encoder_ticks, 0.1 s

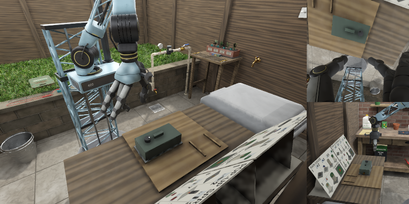R joints -48 32 -68 116 37 57 50, 614 -48 1101, 1 2 -100, 2 -100 -2, 59, tips 0 -42 176, 30 123 159, 0 40 178, -30 125 157. Torso joints 547. Camera 1068 -360 1434, -63 57 -52, 69 73 -3
1506,2412,1276,3365,2473,2694,2614,59,0,-42,176,30,123,159,0,40,178,-30,125,157,547

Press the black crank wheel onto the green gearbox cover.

done
